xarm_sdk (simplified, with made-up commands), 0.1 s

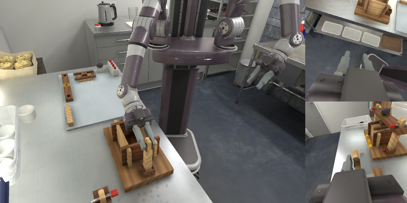R 646 -259 181, 86 34 -38, 37 -93 1, 25. L 396 206 273, 31 -59 -75, -89 -46 0, 36. Base. Camera 1088 -285 673, -81 7 -58, 5 100 4
right.set_servo_cartesian([645.8, -258.6, 180.7, 179.2, -68.0, 22.5])
right.set_gripper_position(227)
left.set_servo_cartesian([396.2, 205.6, 273.0, 179.9, -41.7, -62.3])
left.set_gripper_position(324)
base.move(0.0, 0.0, 0.0)

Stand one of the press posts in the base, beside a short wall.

right.set_servo_cartesian([646.2, -258.2, 180.3, 179.1, -68.0, 22.6])
right.set_gripper_position(286)
left.set_servo_cartesian([396.5, 205.5, 273.0, 179.9, -41.7, -62.3])
